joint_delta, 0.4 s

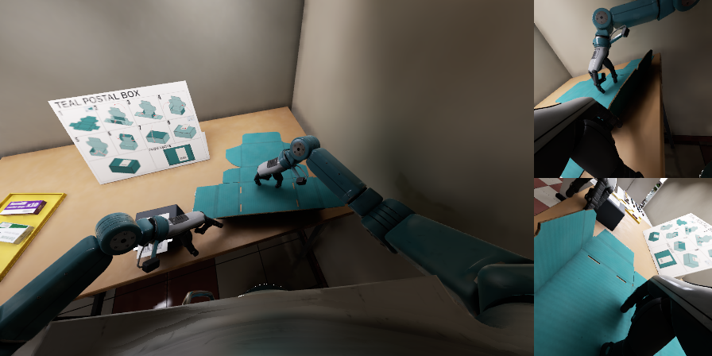R joints 40 14 -39 77 56 -70 -46, 496 -50 857, 2 0 -100, 25 97 0, 34, tips 15 13 124, 15 81 125, 6 43 74. L joints -1 48 -25 126 58 -54 0, 307 152 877, -18 -26 -95, -74 67 -4, 59, tips 15 3 125, 15 -98 126, 6 -43 74. Torso joints 368. Base. Head -6 54. Camera 119 -8 1415, 59 -6 -81, -10 -99 0

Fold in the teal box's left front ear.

R492496495474503510480485t501506500i502498501m500500500 L514397508479328464656502t500502500i500500500m500500501 T499 B500500500
